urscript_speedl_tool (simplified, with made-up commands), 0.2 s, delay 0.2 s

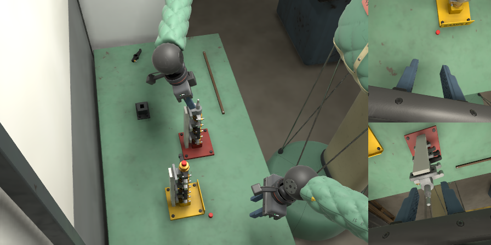R 21 950 759, 32 95 5, -16 0 99, 40. L 210 1042 429, -41 91 7, 15 0 99, 40. Base. Camera 1981, 0 82 58, 100 0 0

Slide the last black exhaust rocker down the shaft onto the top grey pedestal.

right: speedl(in_tool([0.149, 0.222, 0.053, 0.07, 0.71, 0.40]), a=5)
right: rq_move(69)
left: speedl(in_tool([0.001, 0.004, -0.002, 0.00, 0.00, 0.00]), a=5)
left: rq_move(162)
set_base([0.000, 0.000, 0.00])
